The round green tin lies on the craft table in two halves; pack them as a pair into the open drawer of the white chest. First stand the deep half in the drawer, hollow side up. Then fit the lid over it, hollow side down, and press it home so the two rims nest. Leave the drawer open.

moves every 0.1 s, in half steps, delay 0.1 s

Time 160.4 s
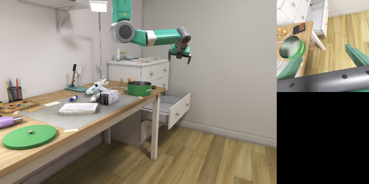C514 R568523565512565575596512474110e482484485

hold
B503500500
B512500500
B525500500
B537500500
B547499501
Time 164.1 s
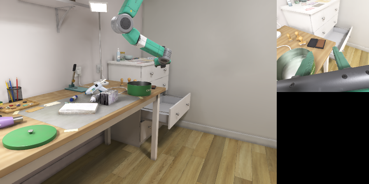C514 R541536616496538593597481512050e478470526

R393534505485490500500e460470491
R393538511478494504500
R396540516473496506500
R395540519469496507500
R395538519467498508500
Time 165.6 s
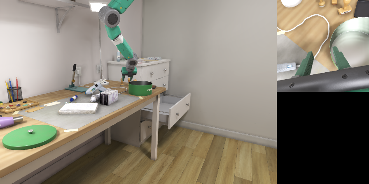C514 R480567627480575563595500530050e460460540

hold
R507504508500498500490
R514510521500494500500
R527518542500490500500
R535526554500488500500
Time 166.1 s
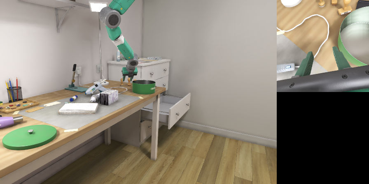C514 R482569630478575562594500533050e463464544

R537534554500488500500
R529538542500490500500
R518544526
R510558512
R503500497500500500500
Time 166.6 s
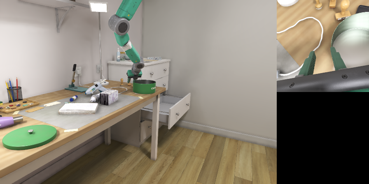C514 R489574640474574562592498540039e473471550

hold
hold
hold
hold
hold
R498490501
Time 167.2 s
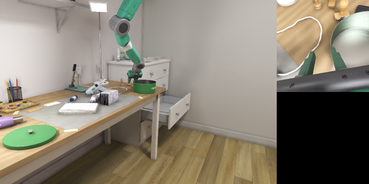C514 R489574640474574562592499540040e473471550

R501482502
R509480508498496501500
R520484517498492501500
R523502522500490500500
R520520519500492500500
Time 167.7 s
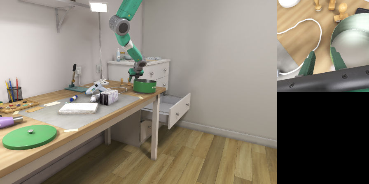C514 R492571642471575560590500543040e473471551

R513538509
R505544503500498500500
R501544498
R503500497500500500500
hold
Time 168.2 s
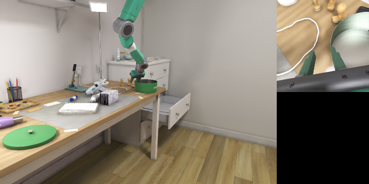C514 R494574644471574561589497546039e479474552

R501500502
hold
hold
R498498501496500507500
R500498500492500515500
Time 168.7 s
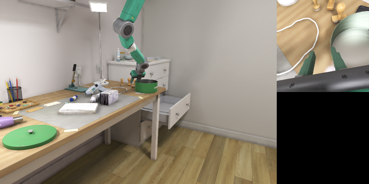C514 R494574644470574560589499546040e479474552

R500496500487500520500
R502496499486500523500
R502494499485500525500
R502494501486500525500
R502496501488500522500
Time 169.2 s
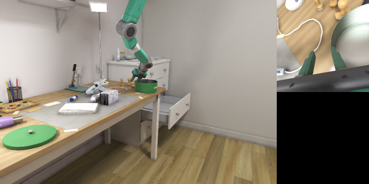C514 R494573644455573552587521545040e483476556

R501496502491500519500
R500498500493500512500
R500500500
hold
hold
R500494500
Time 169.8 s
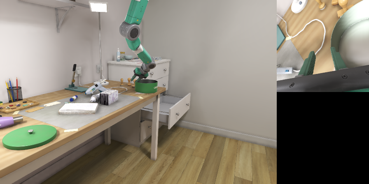C514 R494572644447570548584533543040e488477559

R500490500
R500486500
R499486498
R500490500
hold
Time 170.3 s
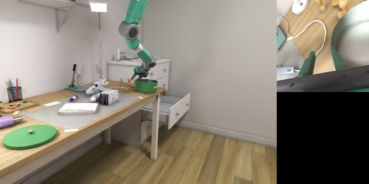C514 R495570644448570548584533543040e486477559

hold
hold
R498500501498500507500
R500502500494500514500
R502502501490500522500
R505502503486500525500
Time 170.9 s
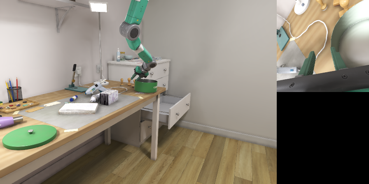C514 R494570644443568546582540542040e488477560

R505500503486500525500
R505498503487500527500
R504496501487500527500
R504496501486500525500
R504496501488500522500
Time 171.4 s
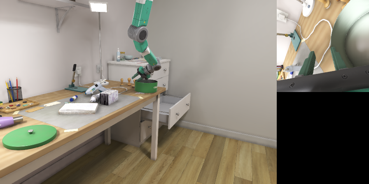C514 R495570645427557538568564535040e503481566

R504496501489500520500
hold
hold
hold
hold
R500490500
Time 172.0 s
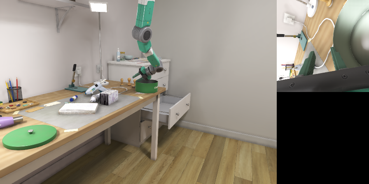C514 R496569645422552535562571532039e507481570

R498478501
R499474502502500493500
R500478506508500485500
R500492508514502475500
R502504508516502470500
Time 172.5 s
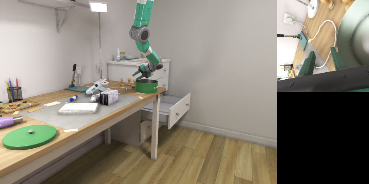C514 R496564646425555536566567534040e502481565

R502510508516502468500
R505512509517500466500
R503510510517500466500
R505510511517502466500
R505508511517502466500
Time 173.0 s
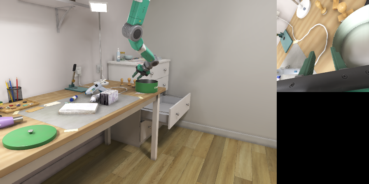C514 R497566648443568546582540541040e491478560

R505508511517502466500
R505508509517502466500
R505506509516502470500
R504504505510500478500
R503502503506500486500
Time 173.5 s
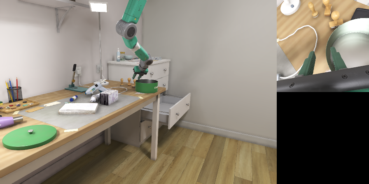C514 R498568650465574557590508543040e483476555

R501502504504500493500
hold
R500500500
hold
hold
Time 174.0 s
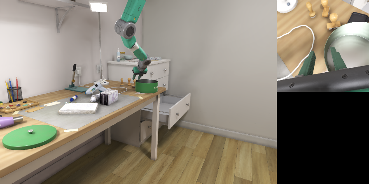C514 R498569651470575560590501544040e481475554

R503508495500494500500
R507518488499488498500
R510530485499486498500
R504536486500486500500
R502540493
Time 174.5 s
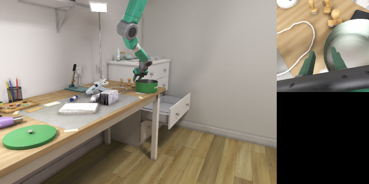C514 R499572649467575558587500550040e485477553

R500538500498496501500
R499528502
R501518502
hold
hold
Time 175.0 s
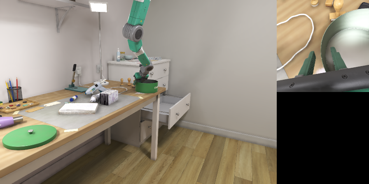C514 R499580648464575555585501553040e493480556

hold
R500502500
hold
hold
R500500500500500500460
R500498500
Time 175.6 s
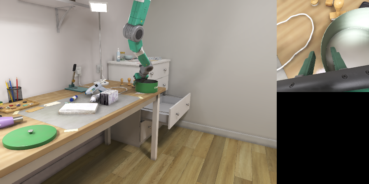C514 R499581648464575555585501553040e494480556

hold
hold
hold
hold
hold
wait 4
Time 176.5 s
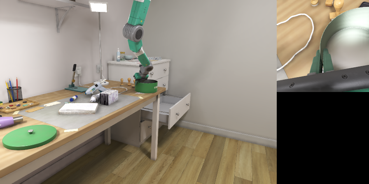C514 R499581648464575556585501553005e493480556

R500490500
R500474500
R500452500502500499500
R499434496
R498418486
R496412478
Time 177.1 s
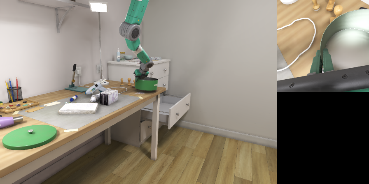C514 R499570647464575555585502553005e484476551

R495414474
R495422474
R496442480
R497462488
R499482496
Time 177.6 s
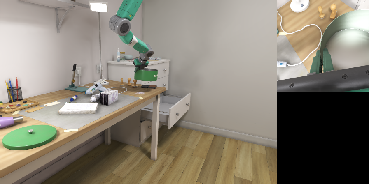C514 R498551641464575555585501553005e473470545

hold
hold
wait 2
R501498502
R501498504
hold
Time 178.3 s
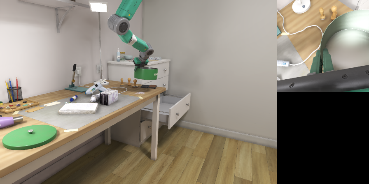C514 R498550641464575555585502553005e472470545

hold
hold
hold
R500498500 B503500500
B509500501
R501498502 B516500501
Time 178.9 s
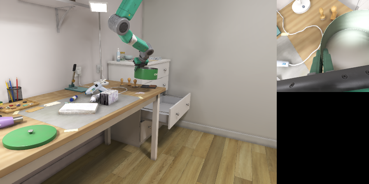C514 R498550642464575555585502553005e473470545

B523500501
R501498502501500498500 B530500501
B536499501
B542499502
B547500502
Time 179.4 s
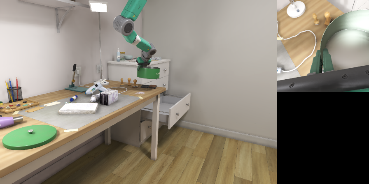C514 R505550654464575555584501553005e479470556

B552500502
B557499502
R502498501503500497500 B561498503
B565498503
R502498499501500498500 B567499503
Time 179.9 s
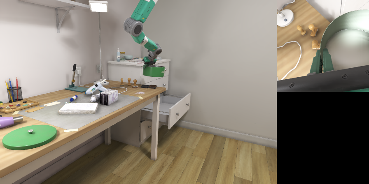C514 R520550683464575556584500554005e496470586

R501498502 B570499502
B572498503
B574497503
B575498503
B575498503
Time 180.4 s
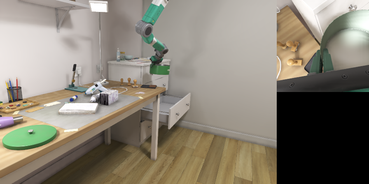C514 R538550717463575555583501555005e515470620

B574497503
B572497503
B571497503
B569497503
B566497503
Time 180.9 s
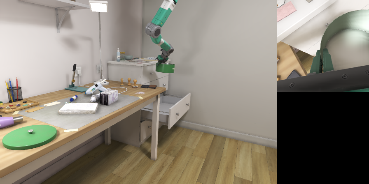C514 R554550747463575555583501556005e530470646

B562497502
B558497502
B553498502
B549498502
B543497502
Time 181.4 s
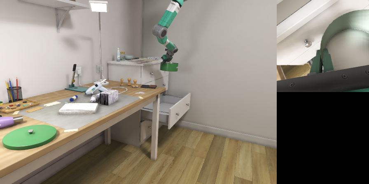C514 R570550776462575554582501557005e549470678

B538498502
B532499501
B525498501
B518498501
B511500501
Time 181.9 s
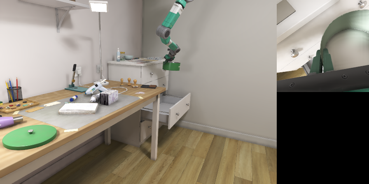C514 R577550789462575554582501557005e556470691

B505500500
hold
hold
hold
hold
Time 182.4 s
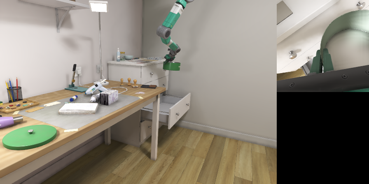C514 R578550791462575554582501557005e557470693

R500498500
R500502500
R500508500e500510500
R502516501e500520500
R502524499e498528499
R500532500e498534499
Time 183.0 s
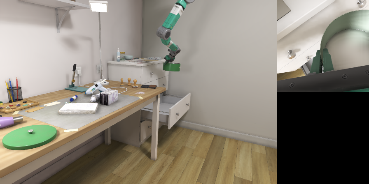C514 R578553791462575554582501557005e557472693

R500540500e500540500
R501546502e502544501
R502552501e504546501
R500546500e500544500
R500542500e498542499
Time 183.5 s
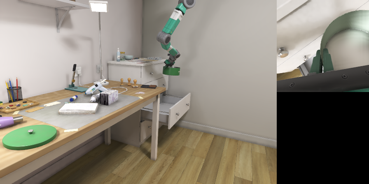C514 R578565791462575554582501557005e558483693

R498540501e498542499
R500540500e499542498
R500540500e499542498
R502540499e498542499
R502542499e498544501
